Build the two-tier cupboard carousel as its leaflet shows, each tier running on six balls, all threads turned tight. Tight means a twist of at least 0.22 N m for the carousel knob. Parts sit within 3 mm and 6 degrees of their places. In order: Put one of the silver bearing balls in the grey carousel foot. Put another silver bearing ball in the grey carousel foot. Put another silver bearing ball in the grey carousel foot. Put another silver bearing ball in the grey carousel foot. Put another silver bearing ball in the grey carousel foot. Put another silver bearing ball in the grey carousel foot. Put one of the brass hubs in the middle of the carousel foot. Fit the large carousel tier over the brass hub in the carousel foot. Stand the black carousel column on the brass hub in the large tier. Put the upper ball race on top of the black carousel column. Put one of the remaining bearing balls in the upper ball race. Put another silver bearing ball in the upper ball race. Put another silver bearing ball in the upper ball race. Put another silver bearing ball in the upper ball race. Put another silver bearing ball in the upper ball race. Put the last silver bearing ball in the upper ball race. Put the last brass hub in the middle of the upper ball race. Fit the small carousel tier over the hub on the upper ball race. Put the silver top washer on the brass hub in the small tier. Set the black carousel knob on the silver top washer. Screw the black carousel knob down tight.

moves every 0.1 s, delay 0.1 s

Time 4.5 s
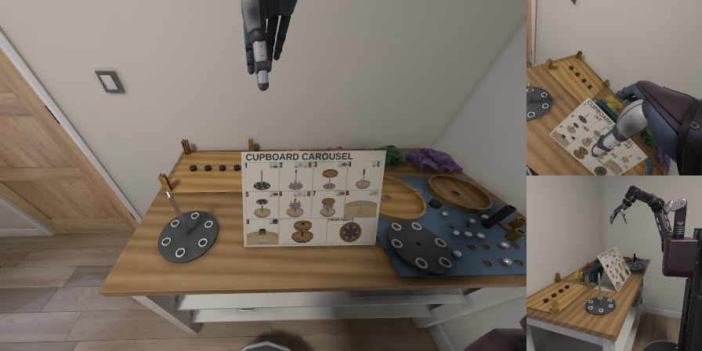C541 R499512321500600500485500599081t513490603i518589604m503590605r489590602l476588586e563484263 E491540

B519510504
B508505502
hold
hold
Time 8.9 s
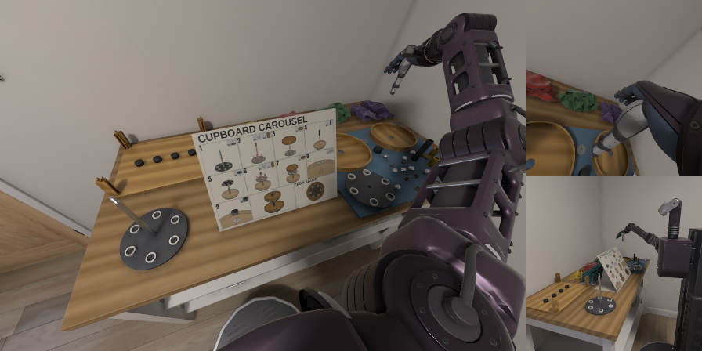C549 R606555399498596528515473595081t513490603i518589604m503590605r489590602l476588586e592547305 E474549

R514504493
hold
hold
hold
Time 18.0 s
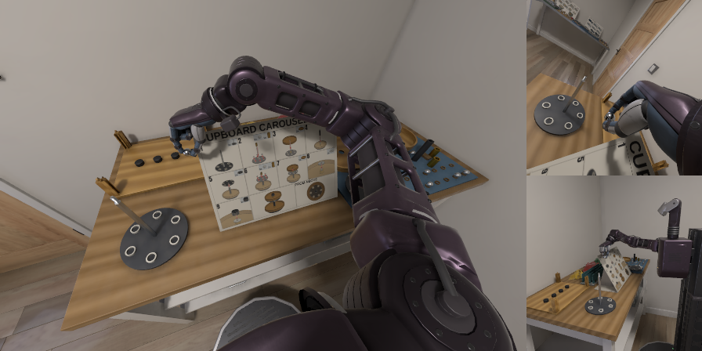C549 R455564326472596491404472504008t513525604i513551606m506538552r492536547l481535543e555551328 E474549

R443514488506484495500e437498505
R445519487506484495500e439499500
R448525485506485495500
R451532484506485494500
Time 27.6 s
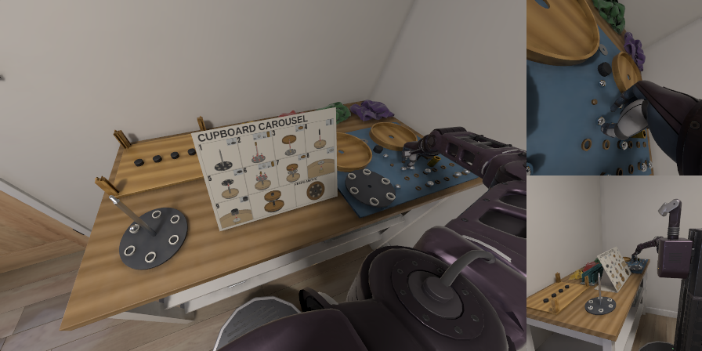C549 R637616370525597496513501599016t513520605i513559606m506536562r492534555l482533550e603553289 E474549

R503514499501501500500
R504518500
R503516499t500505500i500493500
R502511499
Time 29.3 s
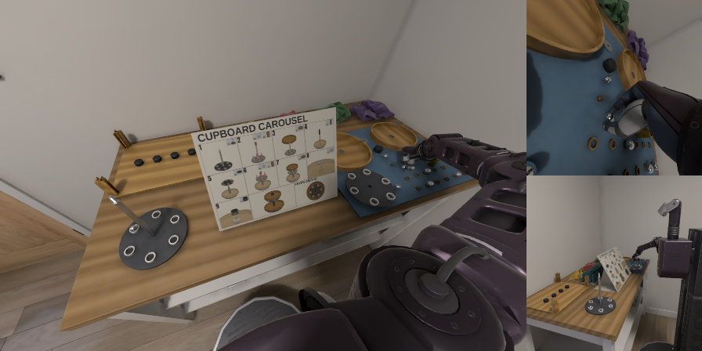C549 R636619369525597496510501599007t513524604i513551605m506536557r492534551l482533546e603553288 E474549

R453466483497485504500i502489497m500501498r500501498l500501498
R449469483496484505500
R448471482496483505500
R448473481496482505500e505499482
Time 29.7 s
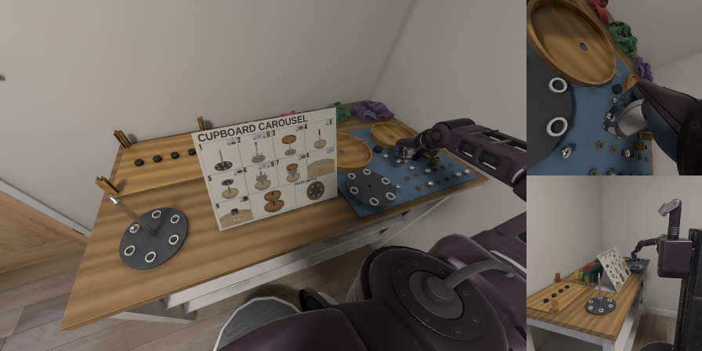C549 R619606363522598497491505599007t513524604i513551606m506537554r492534548l482534543e608549276 E474549

R448474481497482505500t502511497m500501499r499501499l500501499
R447476482497482506500
R446478482497483506500
R444479482497482506500
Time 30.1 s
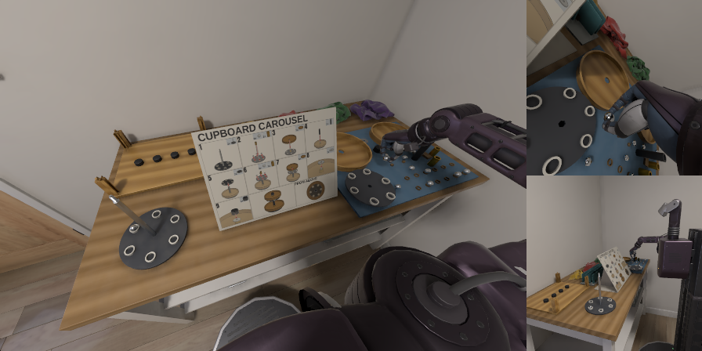C549 R599595356517599498467507594008t513524604i513551606m506538553r491535547l482535543e610547270 E474549

R444481482498482506500
R444482482498482507500
R444484482498482507500e499505507
R443486483498482506500
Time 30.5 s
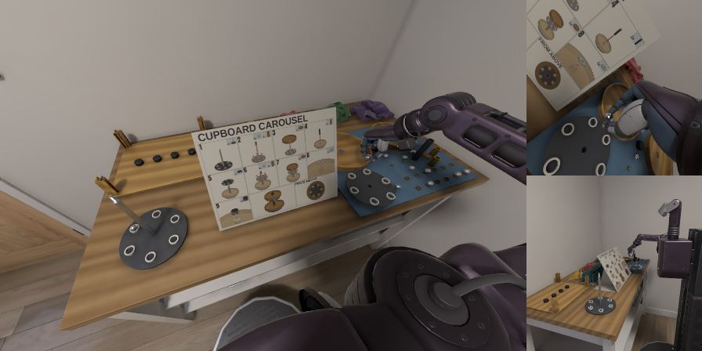C549 R578588349510600499445506583008t513524604i513551606m506538553r491535547l482535542e610547269 E474549

R441487483499482506500
R441489483499483506500
R441489484500483506500
R442490484500483506500
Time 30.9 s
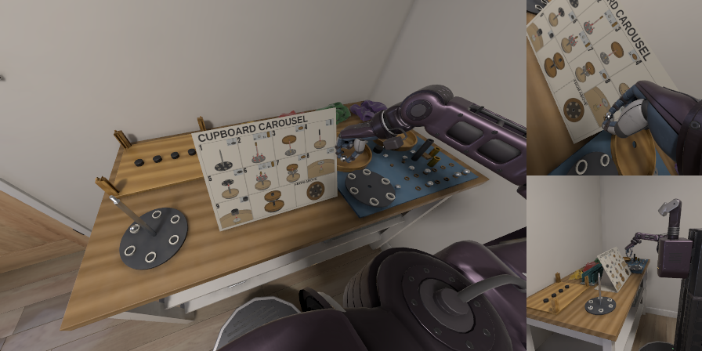C549 R555583342503600499427503568008t513524604i513551606m506538553r491535547l482535542e609548274 E474549

R441490484500483505500
R441491484501484505500
R441490484501485504500
R443489485501485504500
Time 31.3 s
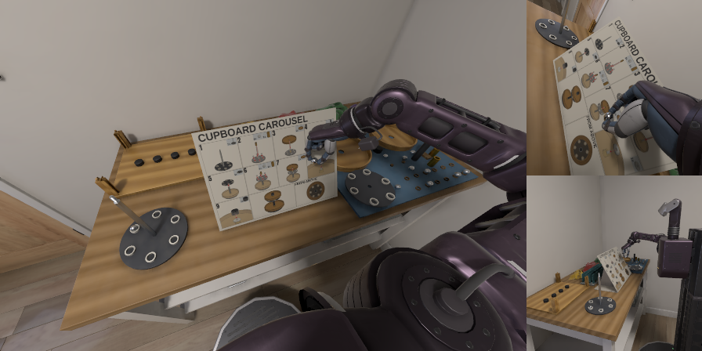C549 R530579335496600500412496547008t513524604i513551606m506538553r491535547l482535542e603549288 E474549

R442487486501486503500
R442486486501487502500
R443485486502487502500e464497542
R443485486502488501500e459493541
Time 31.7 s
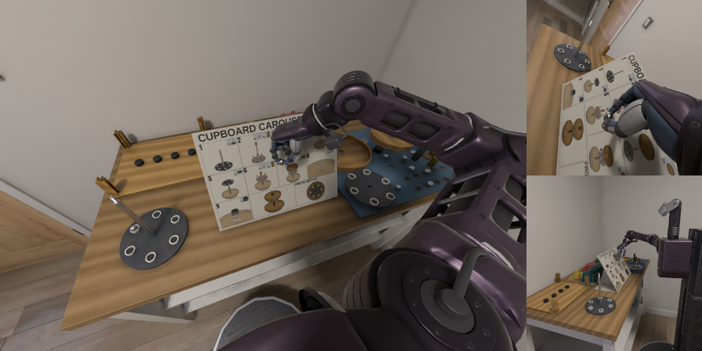C549 R507573329493600500405493529008t513524604i513551606m506538553r491535547l482535542e591549306 E474549

R443486487502489501500e454491539
R442489488503490500500
R441492488504490500500
R441498489504491499500
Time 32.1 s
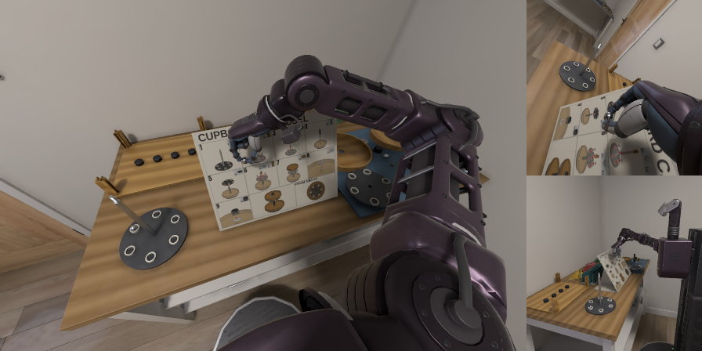C549 R487569325492600502402492516008t513524604i513551606m506538553r491535547l482535542e577546318 E474549

R441505490504493499500
R442513492505494498500
R444520493506495498500e446502513
R448527494506496498500e449504508
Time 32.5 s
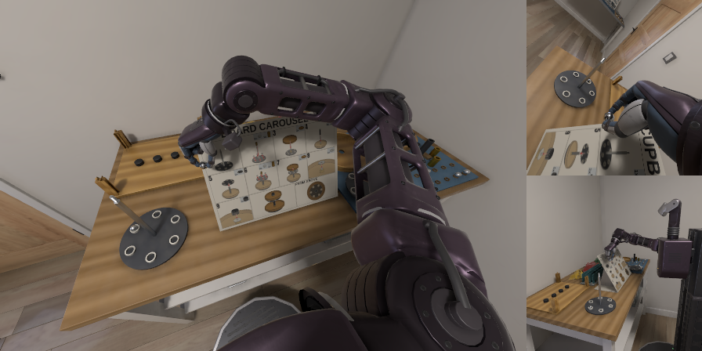C549 R464570321494600507400494505008t514524604i513551606m506538553r491535547l482535542e553545328 E474549

R451533495506497499500
R453537497506497499500
R456540498507498499500
R459543498507498499500
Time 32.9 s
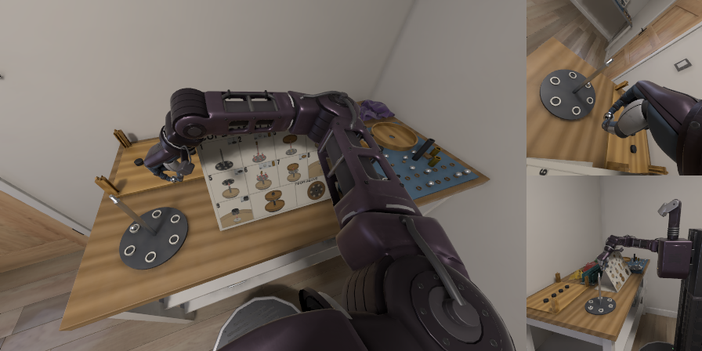C549 R444582320497599514400497499008t514524604i513551606m506538553r491535547l482535542e533548330 E474549

R463542498506499499500
R466541499505499500500
R470539500505499500500
R474537500505500500500
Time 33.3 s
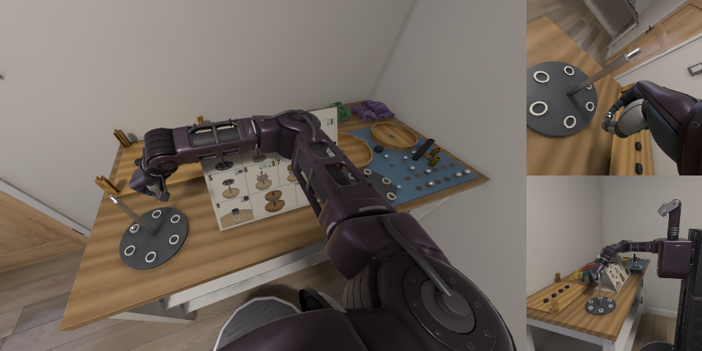C549 R428598320498598522400499496008t514524604i513551606m506538553r491535547l482535542e517556328 E474549

R478534500504500499500
R482530500503500500500
R485527500503500500500e486512492
R489523500503500500500
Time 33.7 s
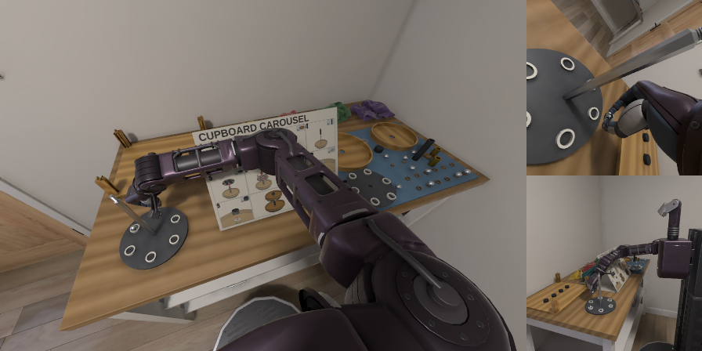C549 R419612320499596526400500496008t514524604i513551606m506538553r491535547l482535542e508564324 E474549

R492520500
R495517499501500500500t501506499i501494498
R497512499t501500500i500499500
R499508499t500498500i500502500
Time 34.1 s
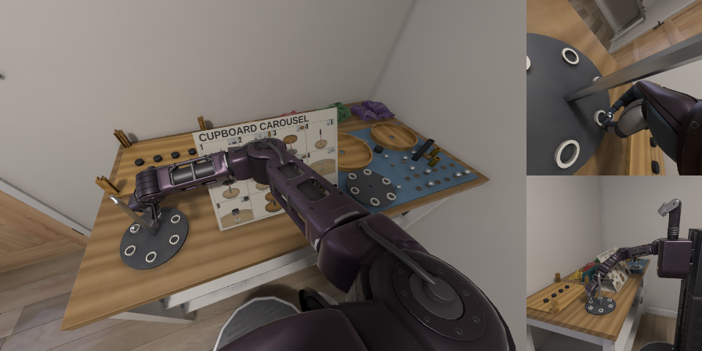C549 R415621320499596529400500496008t514524604i513551606m506538553r491535547l482535542e504568322 E474549

Rt500496500i500504500
Rt499494499i499508499m500500502r500500501l500499501
Rt499496500m500499505r500498503l500498504
Rt499500500i499504500m500498506r500499505l500499503
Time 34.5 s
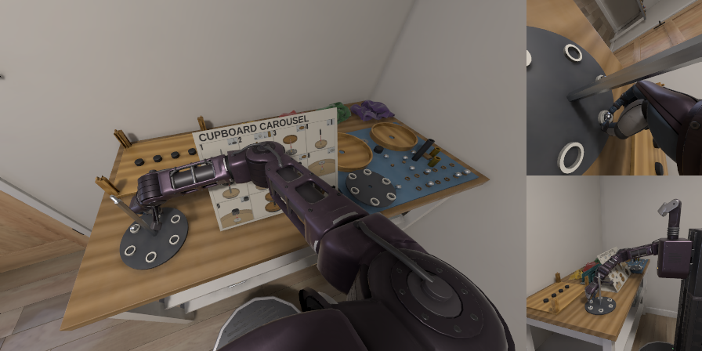C549 R415623320499596529400500496014t514520604i513555606m506538553r491535547l482535542e503570321 E474549

Ri500501500m499499506l501499505
Rm499500505r500500502
R501500499m500500502r500500502l501499503
R502500499m500500502l500499502
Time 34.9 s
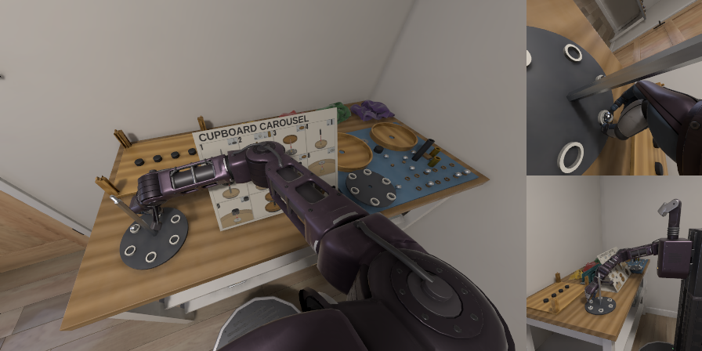C549 R415623320499596529400500496016t513520604i513559605m505537560r491534552l482533548e503570321 E474549

Rr500500502l500500502
Rr500500502
Rm500500501
hold
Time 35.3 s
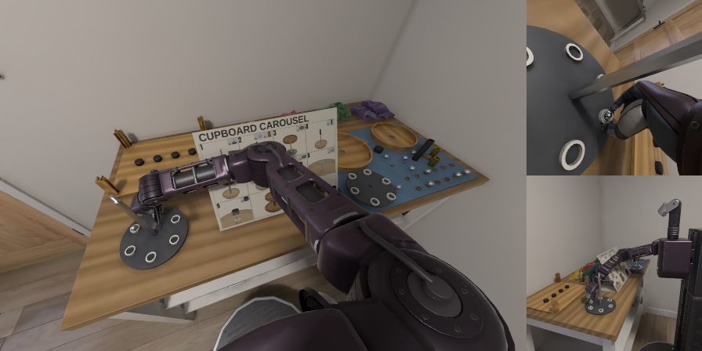C549 R415623320499596529400500496015t513520604i513559605m505536562r491534555l482533550e504570321 E474549

R500497498
R502488498500501500500
R507476498499502501500
R516464498497504502500
R525456497495507504500
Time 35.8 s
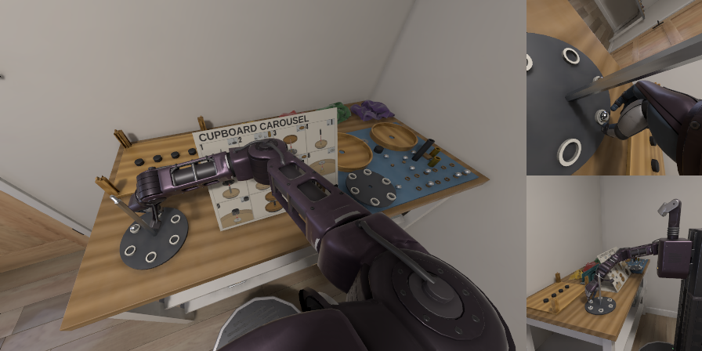C549 R416618320499596529400500497015t513520604i513559605m505536562r491534555l482533550e505568322 E474549

R532452497493509504500e532479514
R536452497491509504500e536477513
R539453497490509505500e540478511
R541455497490509505500
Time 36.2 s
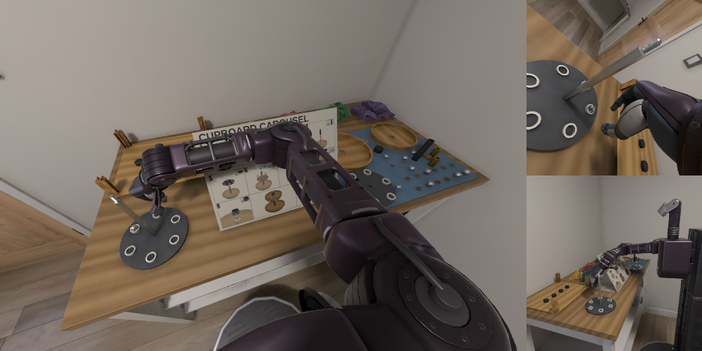C549 R428600319496598520400494508015t513520604i513559605m505536562r491534555l482533550e517560328 E474549

R543456498489510504500
R544458498488509504500
R547461499488509504500
R550465501487508504500
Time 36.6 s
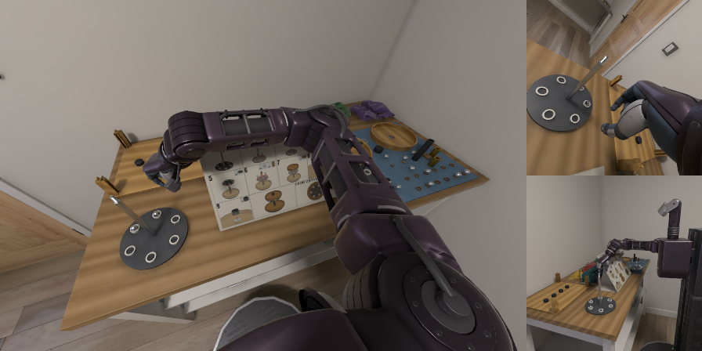C549 R447581318490599505403489523015t513520604i513559605m505536562r491534555l482533550e540552330 E474549

R553472503486508504500
R556480505485507504500
R558490507486506504500
R559499510487506504500e568504470
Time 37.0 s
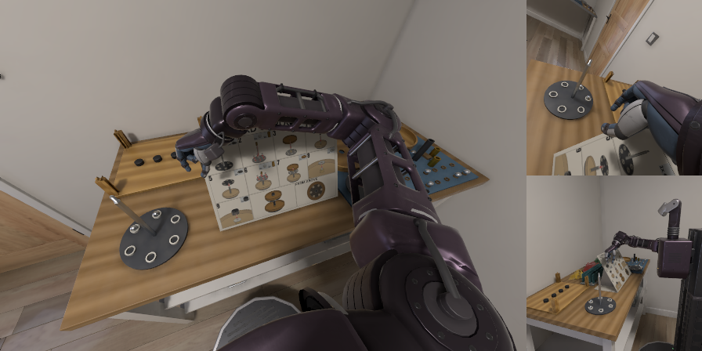C549 R468571319483598488407488536015t513520604i513559605m505536562r491534555l482533550e564551325 E474549

R559507511489507503500
R558513512491508502500
R557516512493509501500
R557517513495511501500
